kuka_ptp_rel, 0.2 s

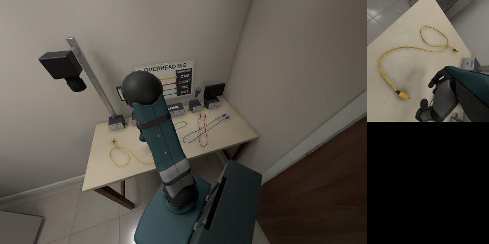R joints 26 23 130 8 -62, 417 -202 927, -24 -47 -85, 81 38 -45, 21, tips 17 22 106, 17 72 108, 6 44 75. Torso joints 677. Base. Head -59 47. Camera -18 104 1629, 36 -59 -73, -86 -52 0

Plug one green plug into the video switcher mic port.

PTP_REL {A1 0.81, A2 0.73, A3 -0.56, A4 -2.01, A5 7.04}
GRIP(21.0)
